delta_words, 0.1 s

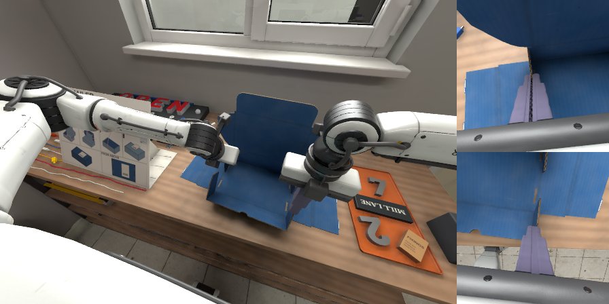R 173 395 186, 0 100 0, 92 0 -38, 0. L -6 441 394, 20 84 51, 93 0 -36, 1. Base. Camera 1277, 0 71 70, 100 0 0

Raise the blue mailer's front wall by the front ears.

R right 12 down 6 away 26 L left 1 down 13 tipleft 1 close 1 B500500500
